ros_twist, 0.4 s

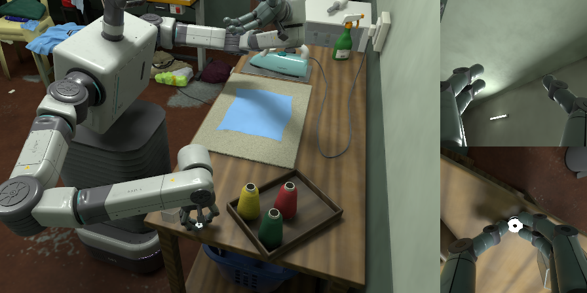R 543 -367 16, 0 0 -100, -86 -51 0, 12, tips 0 -15 145, 12 14 146, -12 14 146. L 581 -114 519, -35 -90 27, 66 -3 75, 79, tips 0 49 145, 12 -48 147, -12 -47 147. Camera 769 -865 800, -23 70 -67, 95 31 0

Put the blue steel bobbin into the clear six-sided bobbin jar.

right_twist: {linear: {x: 0.000, y: -0.002, z: 0.030}, angular: {x: 0.00, y: 0.00, z: 0.00}}
right_gripper: {position: 0.000}
right_thumb: {thumb_x: 0.000, thumb_y: 0.000, thumb_z: 0.000}
right_index: {index_x: 0.000, index_y: 0.000, index_z: 0.000}
right_middle: {middle_x: 0.000, middle_y: 0.000, middle_z: 0.000}
left_twist: {linear: {x: 0.000, y: -0.001, z: 0.000}, angular: {x: 0.00, y: 0.00, z: 0.00}}
left_gripper: {position: 0.080}
left_thumb: {thumb_x: 0.000, thumb_y: 0.000, thumb_z: 0.000}
left_index: {index_x: 0.000, index_y: 0.000, index_z: 0.000}
left_middle: {middle_x: 0.000, middle_y: 0.000, middle_z: 0.000}
